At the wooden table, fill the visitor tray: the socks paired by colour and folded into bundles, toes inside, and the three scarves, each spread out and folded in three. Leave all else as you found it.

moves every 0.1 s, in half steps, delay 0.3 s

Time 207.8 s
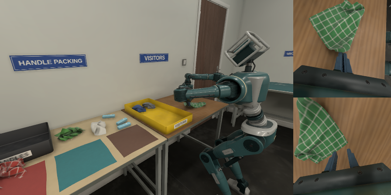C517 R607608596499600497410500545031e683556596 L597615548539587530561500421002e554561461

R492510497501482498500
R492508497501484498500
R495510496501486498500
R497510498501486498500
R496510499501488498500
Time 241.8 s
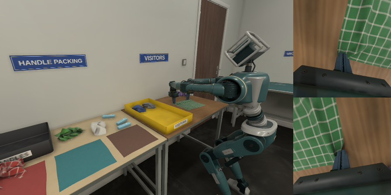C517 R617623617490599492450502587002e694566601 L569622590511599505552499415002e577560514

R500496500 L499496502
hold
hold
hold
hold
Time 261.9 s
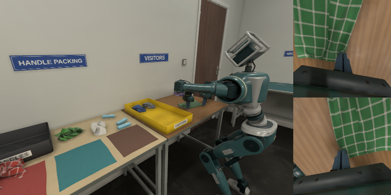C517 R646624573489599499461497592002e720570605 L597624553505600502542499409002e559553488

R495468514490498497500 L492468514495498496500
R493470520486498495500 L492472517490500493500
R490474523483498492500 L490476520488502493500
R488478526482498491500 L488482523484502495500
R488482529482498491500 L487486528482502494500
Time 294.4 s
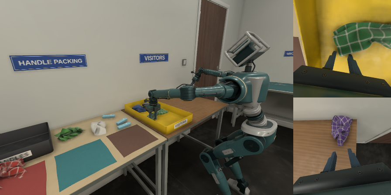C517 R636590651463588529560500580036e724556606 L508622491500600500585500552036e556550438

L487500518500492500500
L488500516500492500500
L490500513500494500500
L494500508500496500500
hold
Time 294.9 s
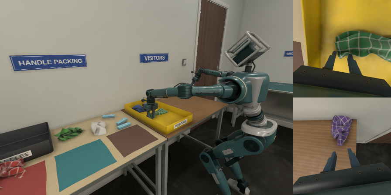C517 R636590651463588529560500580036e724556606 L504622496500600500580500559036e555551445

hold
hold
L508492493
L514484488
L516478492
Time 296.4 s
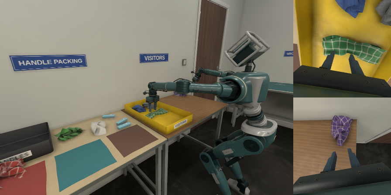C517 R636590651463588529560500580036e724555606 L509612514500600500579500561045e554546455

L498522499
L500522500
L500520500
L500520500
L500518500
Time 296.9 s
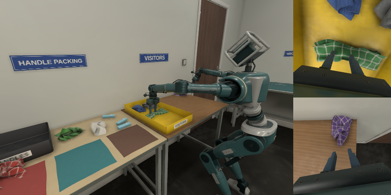C517 R636590651463588529560500580036e724555606 L509618515500600500579500561045e554548457

L500510500
hold
hold
hold
L498500499500500500509
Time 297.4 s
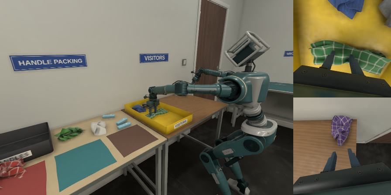C517 R636590651463588529560500580036e724555606 L509621515499600500579500561045e554550458

L497500498500500500515
L497500498
L497500498500500500506
L497500498
hold
L498492499
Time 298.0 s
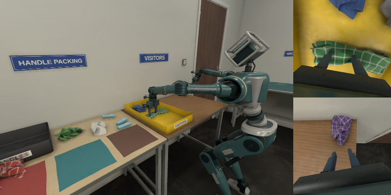C517 R636590651463588529560500580036e724555606 L509621515499600500579500561063e554550458

L500482500
L499472502
L500464500
L503458500
L506454499502500501500
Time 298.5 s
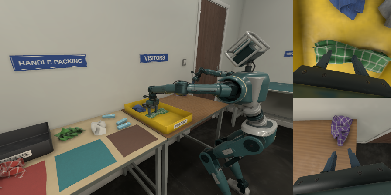C517 R636590651463588529560500580036e724555606 L508617515499600500579500561064e554549457

L510448500503500502500
L516444499505500504497
L521438498508500506500
L524432498510500507500e508476459
L527426498510500507500
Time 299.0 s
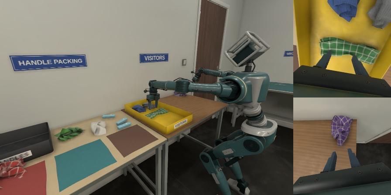C517 R636590651463588529560500580036e724555606 L511605515498600503579500561061e554544452

L527430498510500507500
L518456499
hold
hold
hold
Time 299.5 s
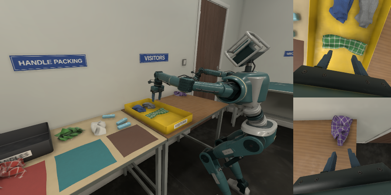C517 R636590651463588529560500580036e724555606 L517587514491599511579500561061e556540443

L501534508494500495478
L501568516489500492462
L500578517487500490500
L499570514489500492467
L502564511492500494500
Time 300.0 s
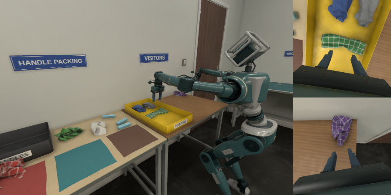C517 R636590651463588529560500580036e724555606 L517597517496600505579500561045e555541447

L502558507495500496500
L500554503e499508512
L500550500e499510504
L500540500
L501532498501500498500
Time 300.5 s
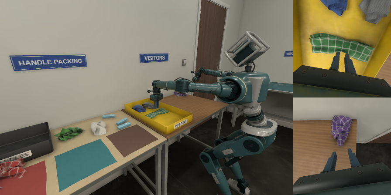C517 R636590651463588529560500580036e724555606 L517612519500600499579501561016e554545455

L502522497
L506514492
L508508489
L510504487
L508502486
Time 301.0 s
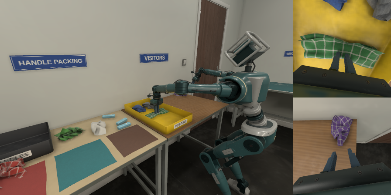C517 R636590651463588529560500580036e724555606 L518620517500600500579500561016e554548455

L511502486
L510502487
L508500489
L506494492
L503484492
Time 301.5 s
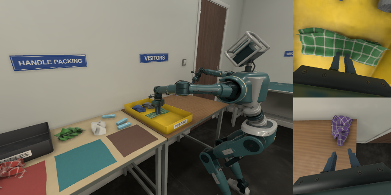C517 R636590651463588529560500580036e724555606 L521621514500600500579500561016e554548450

L501474496
L501466498500500500503
L500458503500500503500
L500450507504500505505
L500442510506500505500
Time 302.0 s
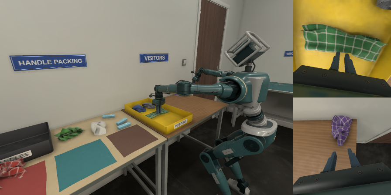C517 R636590651463588529560500580036e724555606 L522615513500600500579500561019e555547447

L499434512508500506507
L497424518511500508500e506476489
L497424520513500510500e506478489
L500452513508500506500e504484495
L499484504e501496498
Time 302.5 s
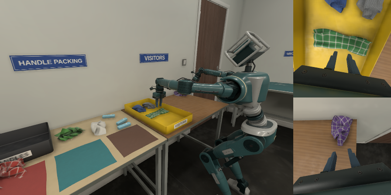C517 R636590651463588529560500580036e724555606 L521599516494600507579500561030e556542445

hold
hold
hold
hold
R495502504499502502500 L517490518503512502500
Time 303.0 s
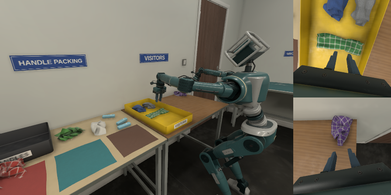C517 R636590651463588529560500580036e724555606 L521592518491599511579500561030e556541444

R490504507499504502500 L534478538505524504504
R488504509502504501500 L541472546506528502500
R490504507502504501500 L539476544506528502500
R490504507502506501500 L540478543506528502500
R488504509502506501500 L543480542506528502504
R487506508502504501500 L543484542506526502500e501486518
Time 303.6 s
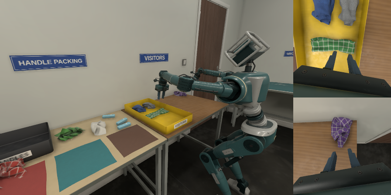C517 R634591653463588530563500577036e722556607 L530587528492598517591500542034e556539447

R488506509502504501500 L544488541506526502500e501486518
R488504509502504501500 L544490538506528502500
R488504506502504501500 L548494536506528499504
R490506507502504501500 L548498536506526499500
R488506509500506503500 L550498537507526500500
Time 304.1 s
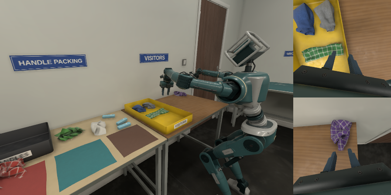C517 R631592655463587533566500575036e718556606 L541583539495597524598501520038e556536453

R487506508500506503500 L551500536507526500500
R487506508503504502500 L551502536506526499504
R488508509503504502500 L551500536506526499500
R490508507502504501500 L551500538507528498500e502496527
R490506507502504501500 L551500538507528498500e504494528
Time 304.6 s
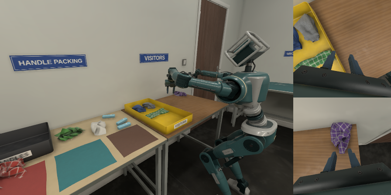C517 R627594657463586536570500572036e715557606 L554583549501596530600500495046e556536459

R488506509503504502500 L552500537507528498504
R488506509503506502500 L552500537507528498500
R490508507 L548500536507526498500
R492504504502502501500 L529500522
L510500507501504498500
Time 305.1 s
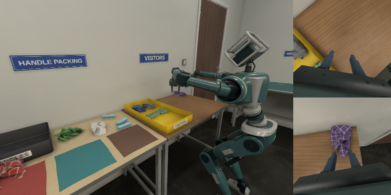C517 R624596659463584539573500569036e711558606 L568583560511593534595500468050e556536468

hold
hold
R511530486492502494504
R520560470485506486506
R519566472485506486500
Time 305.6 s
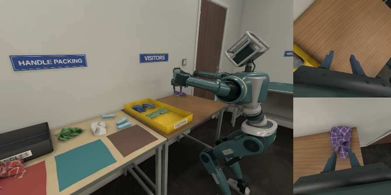C517 R623597660464584540573500568036e710558606 L572583563514593535593500462050e557536470

R512556481489502492500
R506548492494502495500
R500542497
R494532505
R491524508
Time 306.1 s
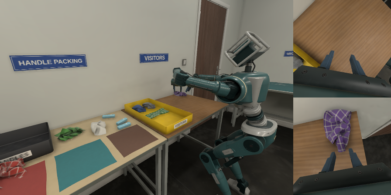C517 R627612654472591532576500565042e710563605 L572583563514593535593500462050e557536470

R492514507
hold
R500500500
hold
hold
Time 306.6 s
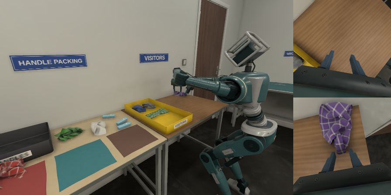C517 R626617655473591532576500565042e707565604 L572583563514593535593500462050e557536470

R498508503
R495516506
R494520508
R496518509
R498510506
hold
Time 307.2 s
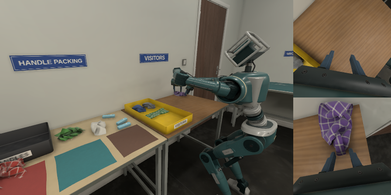C517 R625621657473591532576500565042e706567604 L572583563514593535593500462050e557536470

R500500500
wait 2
R500500500500500500460
R500500500500500500460
R500500500500500500490
R500500500500500500490
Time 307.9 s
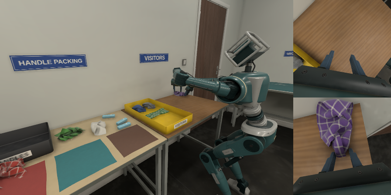C517 R625622657473591532576500565037e705567604 L572583563514593535593500462050e557536470

R500500500500500500490
R500500500500500500490
R500500500500500500492
R500500500500500500495
hold
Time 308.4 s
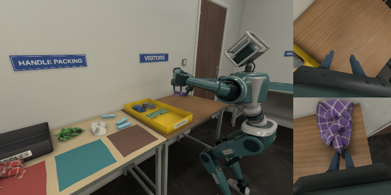C517 R625622657473591532576500565010e705567604 L572583563514593535593500462050e557536470

hold
hold
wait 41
R498462496502498501500
R496424495503496502500
R496410492503496502500
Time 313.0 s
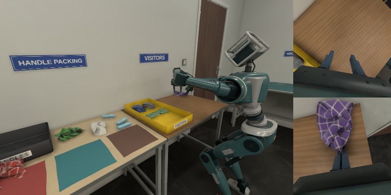C517 R625622657473591532576500565003e705567604 L572583563514593535593500462050e557536470

R496418489503494502500
R495422486505492504500
R495422484504490505500
R492424481504488505500
R490426477505484504500
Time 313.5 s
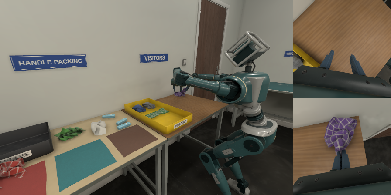C517 R623602655469589533573500568003e708559605 L572583563514593535593500462050e557536470

R489428474505482504500
R490428473504480505500
R492430471504480505500
R488428469505480506500
R486428462504478508500
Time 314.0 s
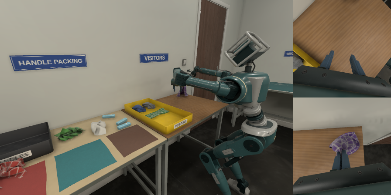C517 R621581649460586532563500578003e711551606 L572583563514593535593500462050e557536470

R485426456502476507500
R484426451502472507500
R482426444504470508500
R482428441504470508500
R483432440502470507500
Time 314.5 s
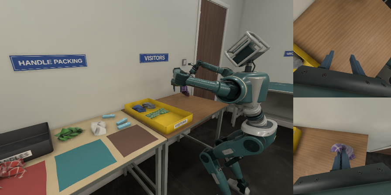C517 R617559637447582524542500591003e712545605 L572583563514593535593500462050e557536470

R486438442501470508500
R488446443501470508500
R490454447501470506500
R493460450500470503500
R496466452500470503500
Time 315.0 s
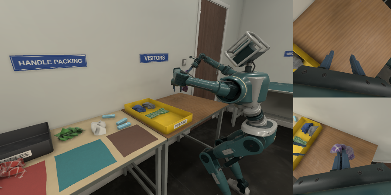C517 R613543623437577511517500598003e710539604 L572583563514593535593500462050e557536470

R499468452499470504500
R500472453499470504500
R502480457499472502500
R502490474500482500500
R502496491
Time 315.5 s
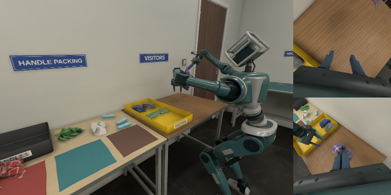C517 R612532608434574491486500599003e707537603 L572583563514593535593500462050e557536470

hold
hold
hold
hold
hold
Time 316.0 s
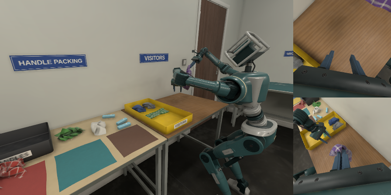C517 R613530604435574485478500598003e706536603 L572583563514593535593500462050e557536470

hold
hold
hold
hold
hold
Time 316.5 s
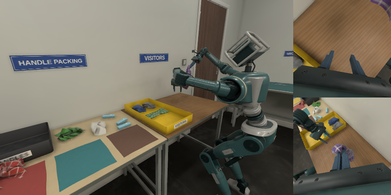C517 R613530604435574486478500598003e706536603 L572583563514593535593500462050e557536470

hold
L507492508509510494500
L514484518517518488503
L516480522519522484500
L518480523520522483500
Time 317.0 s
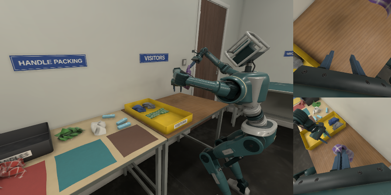C517 R613530604435574486478500598003e706536603 L572582563515592535592500461050e556537470

L517482520520522483500
L517480520520522483503
L516480522519522484500
L518482523519522484500
L517482520520522483500
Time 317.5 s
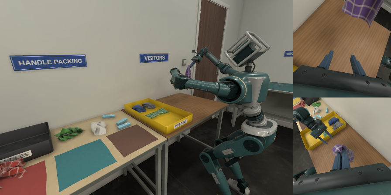C517 R613530604435574486478500598003e706536603 L577577570539579547581496441056e555543470

L517480520520522483504
L517480520519522484500
L517484520518520486500
L510490513512512491500
L502496504
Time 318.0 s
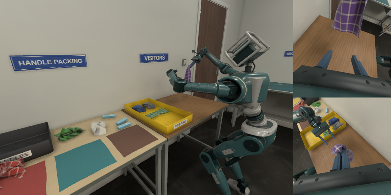C517 R613530604435574486478500598003e706536603 L581572575558564551567498426060e555550475

hold
hold
hold
hold
hold
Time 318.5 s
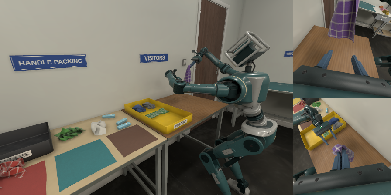C517 R613530604435574486478500598003e706536603 L582570578564558550562500421060e556552477

hold
hold
hold
L525490496500514500494e504490511
L551482496500526500490
R500500500 L557484500500524500500
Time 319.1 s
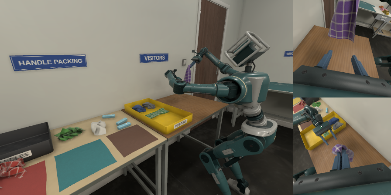C517 R613530604435574486478500598003e706536603 L582570578564558550562500421060e556552477

L552492507500518500496
L548502513
L546510519
L546520522
L542526524
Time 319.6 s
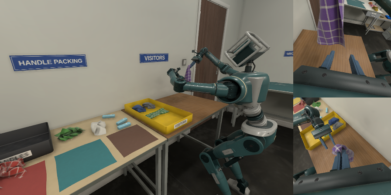C517 R613530604435574486478500598003e706536603 L595567579572558538547500412047e558550485

L525518516
L508506506500500500497
L500500500501500498497
hold
hold
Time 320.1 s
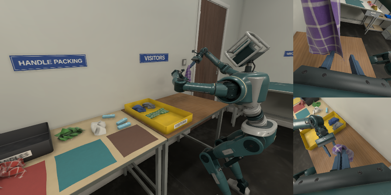C517 R613530604435574486478500598003e706536603 L604572584572558538547500412047e560552490

hold
L500500500500500500460
L500500500500500500460
L500500500500500500465
hold
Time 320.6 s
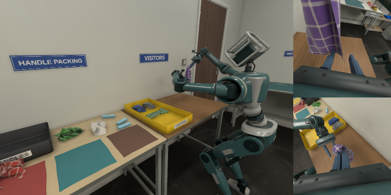C517 R613530604435574486478500598003e706536603 L604572584573557538547500412035e560552490

hold
hold
hold
hold
hold
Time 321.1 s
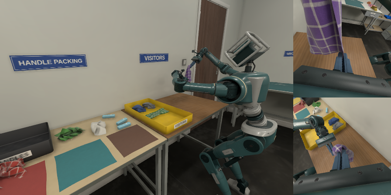C517 R613530604435574486478500598003e706536603 L604572584573557538547500412002e560552490

hold
hold
R517510488500490500500 L489486484495496506500
R534522475500482497500 L480470467493494512500
R540524470500478497500 L480464460493492512500
